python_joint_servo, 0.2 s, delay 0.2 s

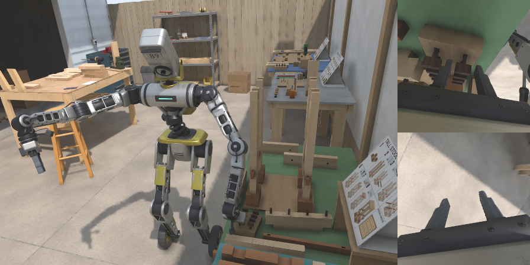R joints 83 36 -56 35 -97 91 -140, 623 -361 543, 21 35 -91, 65 65 40, 59. L joints 35 36 -95 44 85 -67 2, 224 387 76, -57 10 -82, -17 -99 0, 44. Torso joints 398. Base. Camera 1385 605 1107, -87 -30 -40, -30 95 -7
right.servo_j([1.452, 0.634, -0.973, 0.609, -1.690, 1.593, -2.438])
right.gripper.move(0.059)
left.servo_j([0.606, 0.635, -1.666, 0.763, 1.487, -1.164, 0.040])
left.gripper.move(0.044)
torso.move(0.398)
base.move(0.000, 0.000, 0.000)

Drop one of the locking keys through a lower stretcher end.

left.servo_j([0.596, 0.623, -1.663, 0.738, 1.488, -1.154, 0.028])
